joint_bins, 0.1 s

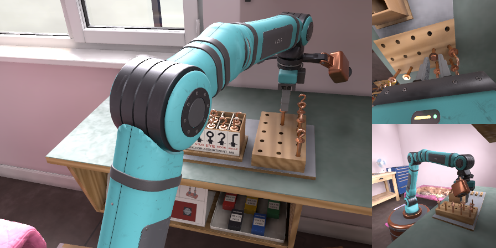R joints 22 22 77 0 81 73, 819 -312 122, 0 0 -100, 100 -9 0, 22. Base. Camera -90 -241 613, 82 21 -53, 21 -98 -6

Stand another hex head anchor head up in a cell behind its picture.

128 128 128 128 128 128 52 128 128 128
